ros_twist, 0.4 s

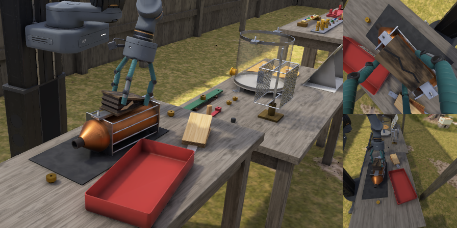R 429 -185 147, -8 -30 -95, -97 25 0, 112. Base. Camera 994 -1246 638, -33 85 -40, 92 39 6

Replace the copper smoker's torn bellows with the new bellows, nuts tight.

twist: {linear: {x: -0.001, y: -0.001, z: 0.004}, angular: {x: 0.00, y: 0.00, z: 0.00}}
gripper: {position: 0.103}
cmd_vel: {linear: {x: 0.000, y: 0.000}, angular: {z: 0.000}}
